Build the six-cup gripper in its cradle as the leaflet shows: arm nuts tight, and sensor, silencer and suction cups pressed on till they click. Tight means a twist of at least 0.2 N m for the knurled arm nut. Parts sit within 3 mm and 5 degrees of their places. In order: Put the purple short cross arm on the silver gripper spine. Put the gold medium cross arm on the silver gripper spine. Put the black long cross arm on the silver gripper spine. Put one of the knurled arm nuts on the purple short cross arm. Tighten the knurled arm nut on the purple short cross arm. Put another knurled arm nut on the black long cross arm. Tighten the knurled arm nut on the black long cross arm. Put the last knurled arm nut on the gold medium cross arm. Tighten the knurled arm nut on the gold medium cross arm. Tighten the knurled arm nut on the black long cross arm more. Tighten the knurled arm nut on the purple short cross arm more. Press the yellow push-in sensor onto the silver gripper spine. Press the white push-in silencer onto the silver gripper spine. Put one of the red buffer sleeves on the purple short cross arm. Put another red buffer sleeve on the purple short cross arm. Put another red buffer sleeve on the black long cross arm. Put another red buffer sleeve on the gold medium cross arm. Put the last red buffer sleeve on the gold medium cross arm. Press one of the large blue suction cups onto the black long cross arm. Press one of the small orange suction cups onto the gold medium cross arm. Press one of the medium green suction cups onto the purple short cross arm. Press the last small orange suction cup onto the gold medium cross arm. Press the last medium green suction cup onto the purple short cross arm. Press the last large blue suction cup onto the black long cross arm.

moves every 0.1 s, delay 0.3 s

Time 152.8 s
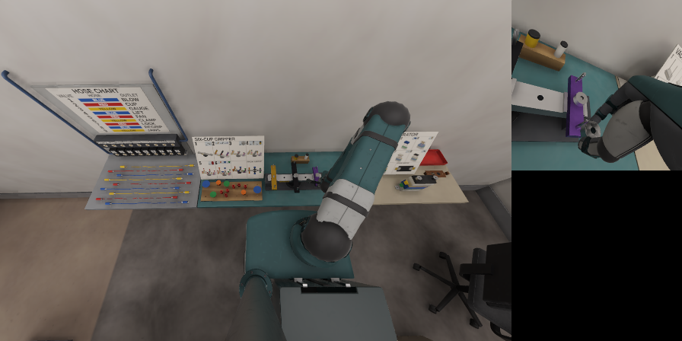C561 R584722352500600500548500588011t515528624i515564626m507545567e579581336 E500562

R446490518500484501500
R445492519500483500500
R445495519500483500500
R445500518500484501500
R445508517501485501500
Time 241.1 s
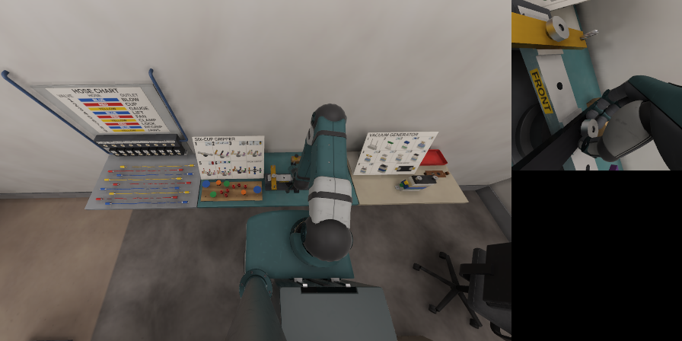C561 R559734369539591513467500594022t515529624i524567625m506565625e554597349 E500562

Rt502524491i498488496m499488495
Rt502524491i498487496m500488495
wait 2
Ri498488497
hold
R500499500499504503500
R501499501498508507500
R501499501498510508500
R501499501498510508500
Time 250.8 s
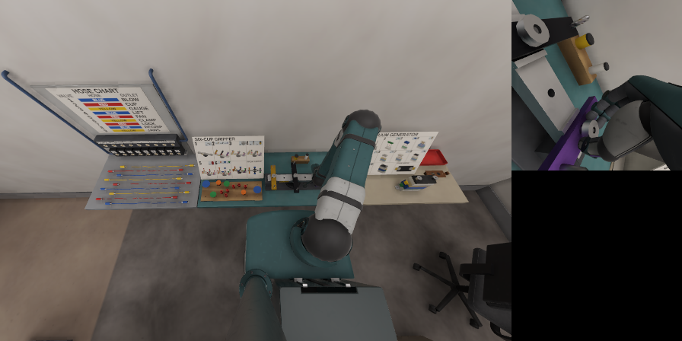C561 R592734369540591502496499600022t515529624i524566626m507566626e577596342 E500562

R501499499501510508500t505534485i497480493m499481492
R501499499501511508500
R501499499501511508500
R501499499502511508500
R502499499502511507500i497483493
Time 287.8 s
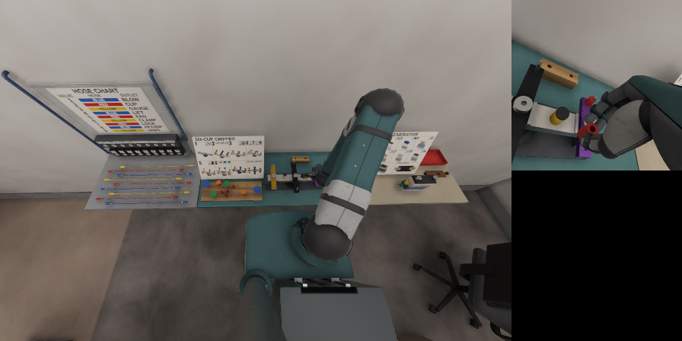C561 R585716357499600500548500588013t515533624i524561625m506561625e577575334 E500562

hold
hold
R501500500
R501504500
R500512500
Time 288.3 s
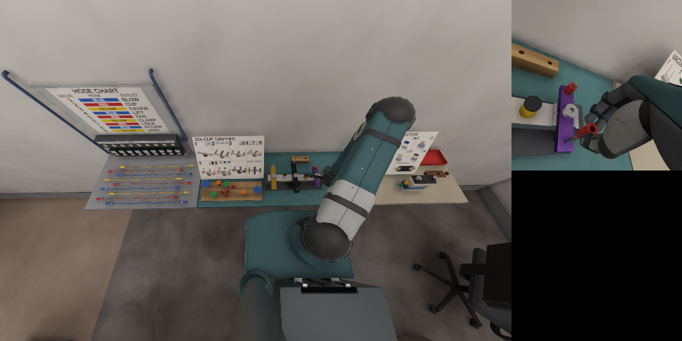C561 R592719356500600500553500585013t515533624i524561625m506561625e582578333 E500562

R499517500
R499518500
R500520500
R500522500
R500518500
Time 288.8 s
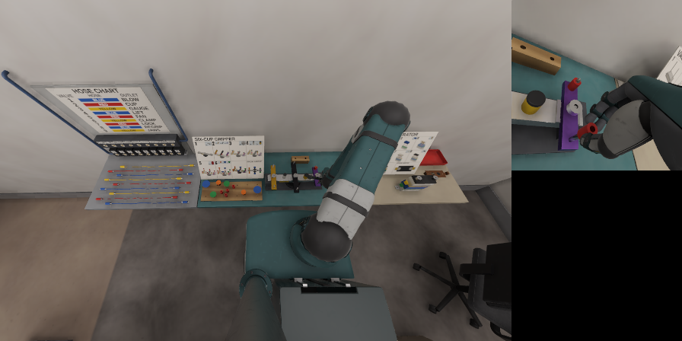C561 R592725356500600500553500585013t515533624i524561625m506561625e583584335 E500562

R500508500
hold
hold
hold
hold
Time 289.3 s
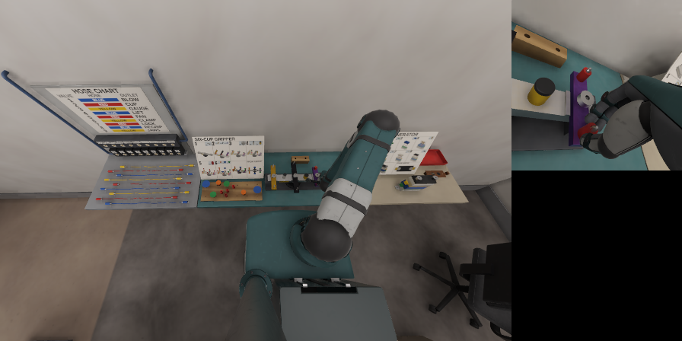C561 R592732356500600500553500585013t515533624i524561625m506561625e584591336 E500562

Rt500501500m500499500
Rt500501500m500500501
Rt500498500i500502500m500502500
Rt500496500i500504500m500504500
hold
Rm500503500
Rt500498500
hold
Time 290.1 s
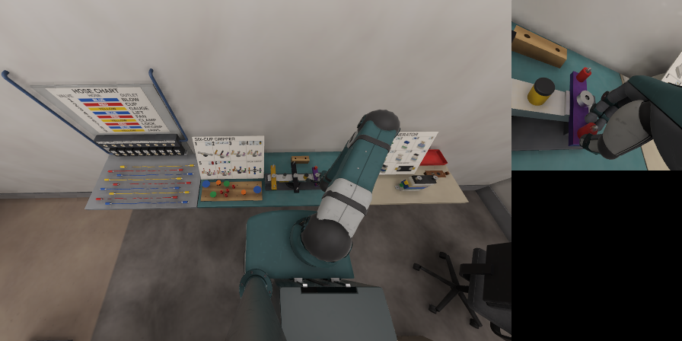C561 R592732356500600500553500585018t515530624i524564625m506563625e584591336 E500562

R499494500
R499482500
R492471499500498500500
R478466497499494499500
R463471497499490499500
R452484496499487499500
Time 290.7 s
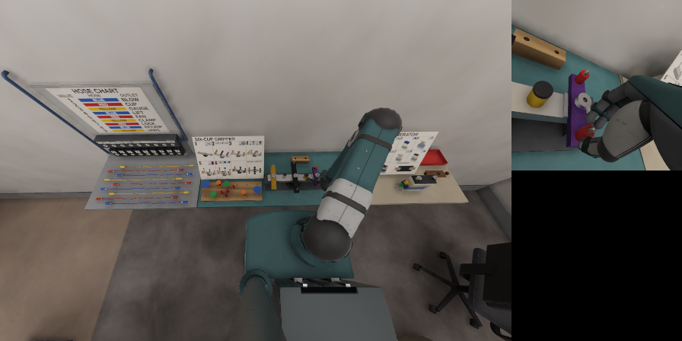C561 R592727356500600500553500585022t515528624i524565625m506566625e582584335 E500562

R446495496499484499500
R444501495500483499500
R443504495500483499500
R443505495500482500500
R443506495500481500500
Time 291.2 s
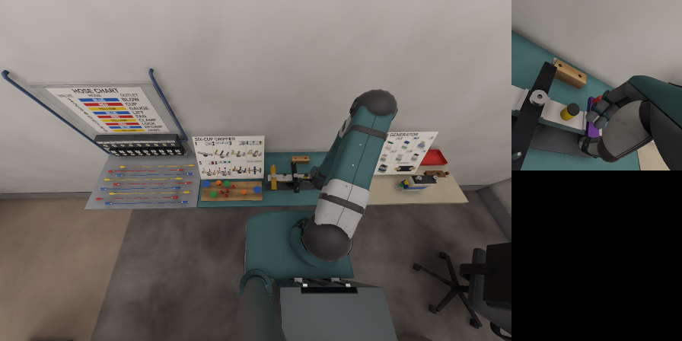C561 R570717354503600499532500595022t515528624i524565625m506566625e566577340 E500562

R444507495500481499500
R444508495500481500500
R445508494500481500500
R445507495500481500500
R445507495500481500500
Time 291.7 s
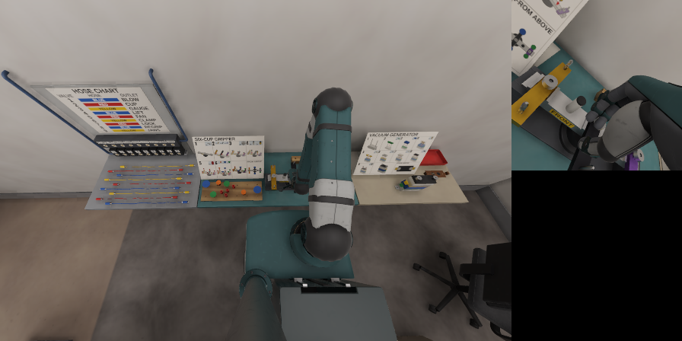C561 R541720351505600500498500600022t515528624i524565625m506566625e541583347 E500562

R445507494500481499500
R444507494500481499500
R443507494500481500500
R442508494501482500500
R442508494501482500500
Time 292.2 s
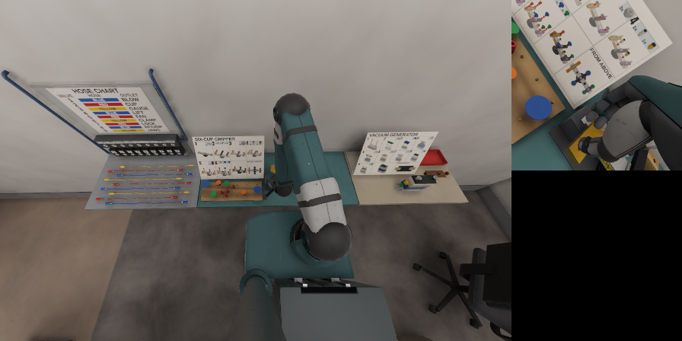C561 R513723348506600502463500593022t515528624i524565625m506566625e515586343 E500562

R443509493500483500500
R443510493500484500500
R444511493501485500500
R444512493501486500500
R445514493500487500500
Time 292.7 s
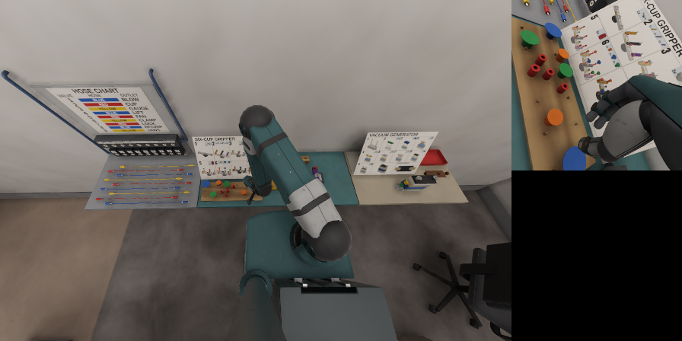C561 R483728346507600505435500576022t515528624i524565625m506566625e492588333 E500562

R450515493500489500500
R459516494501491500500
R473512496501494500500
R488505497
hold
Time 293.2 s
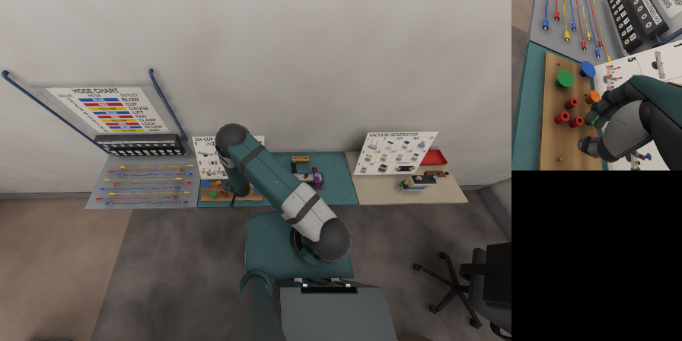C561 R456736343506599508419500558022t515528624i524565625m506566625e479596323 E500562

hold
hold
R500514501
R500526502
R500529503
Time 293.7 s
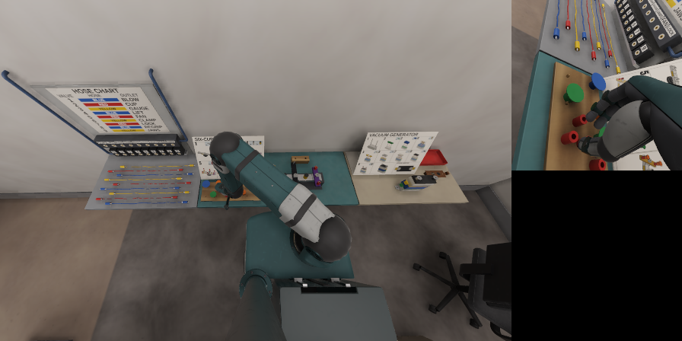C561 R450738342506599509417500555022t515528624i524565625m506566625e477597322 E500562

R501524502
R501514501
R501505500
Rm500501500
hold
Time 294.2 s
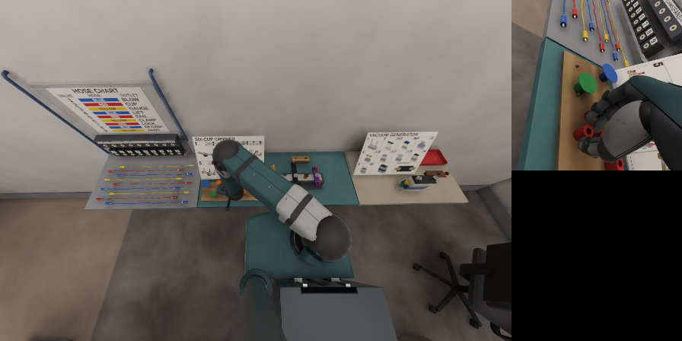C561 R451750343506599509417500556022t515528624i524565625m506565625e477609323 E500562

hold
Rt500505500i500495500m500496501
hold
R500501500t500505500i500495500m500496500
Rt500501500i500499500m500500499
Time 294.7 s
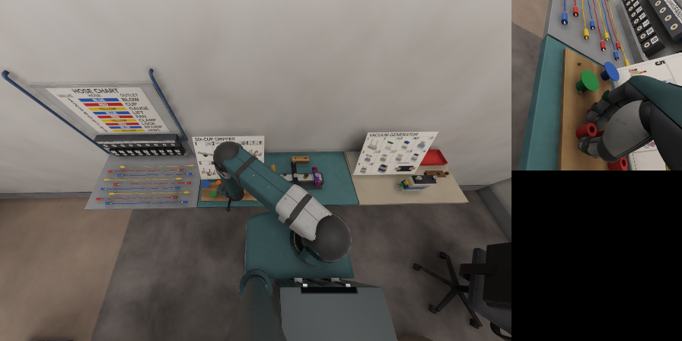C561 R451750344506599509417499556022t515528624i524565625m506565625e477609323 E500562

Rt500501500m500501500
Ri500499500m500500501
R500498500
R502487501500501500500t500502500
R506473503500502500500i500498499
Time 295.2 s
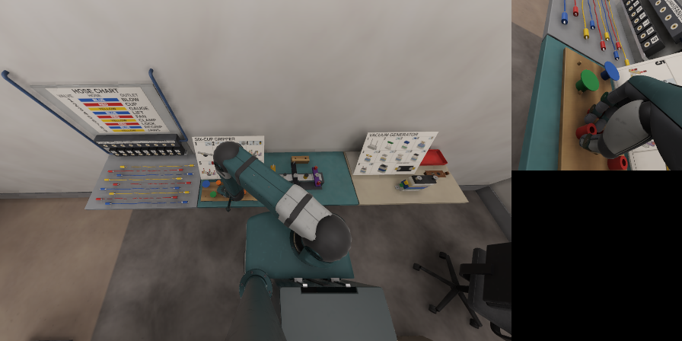C561 R451750344506599509417500556013t515532625i524561626m506560624e477609323 E500562

R515463506500504500500t500503499m500499499
R525461511500506500500
R535468516499509500500
R543477520499511499500i499498500m500499500
R547483522500512499500
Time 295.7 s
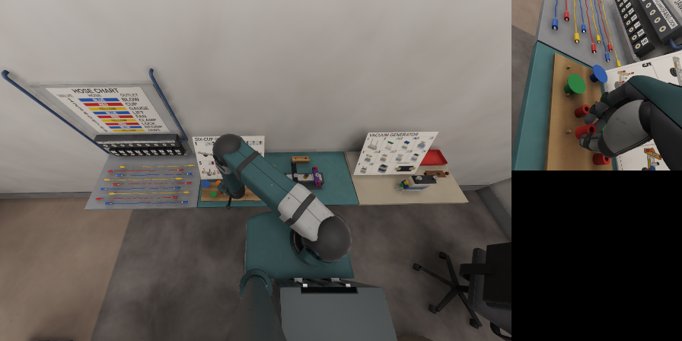C561 R455738346506599509419499559012t515533625i524560625m506560625e481595325 E500562

R548486522500513500500
R550489523500514500500
R550491523500514500500
R550492523500514499500
R551492523500514499500
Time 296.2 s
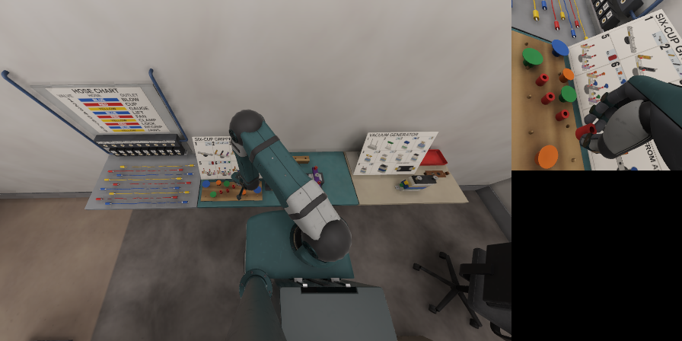C561 R478727355508599507434500575012t515533624i524560626m506560625e497585335 E500562

R551492523500514499500
R551492523500514500500
R551493523500514500500
R552493523500514499500
R551493523501513499500
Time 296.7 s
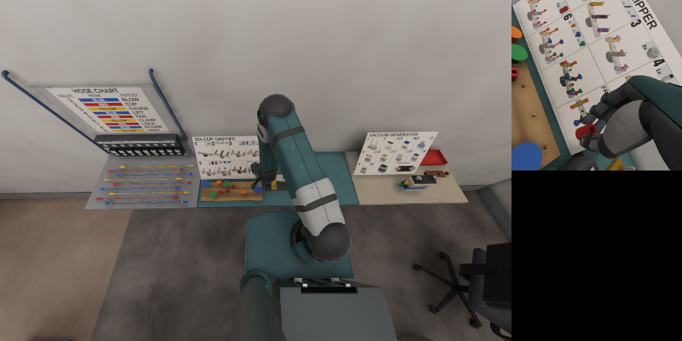C561 R504722367509599504456500590012t515533624i524560626m506560625e517581343 E500562

R551493523501513499500
R551494522500513500500
R552495522500512500500
R552497522500512499500
R550499521500511500500
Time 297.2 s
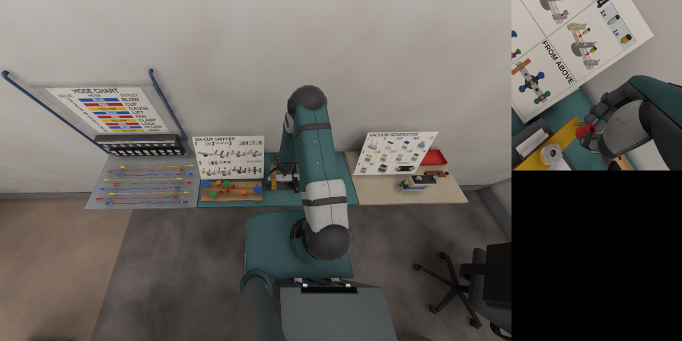C561 R531719379510599502480500598012t515533624i524560626m506560625e537578345 E500562

R543502518500509500500
R534504514500507499500
R520503508
hold
R502499500
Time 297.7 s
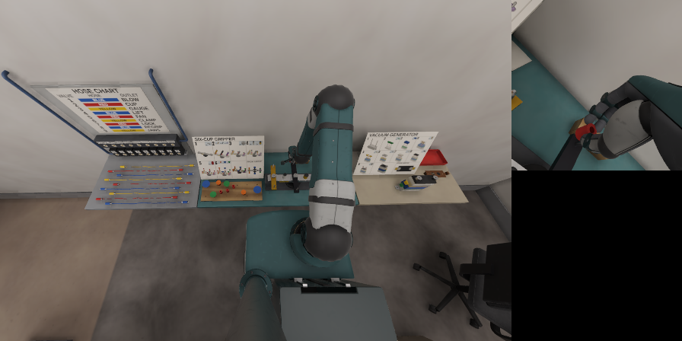C561 R555718390510599499500501600012t515533624i524560626m506560625e552579345 E500562

hold
R501500500
hold
R500504500
R500510500
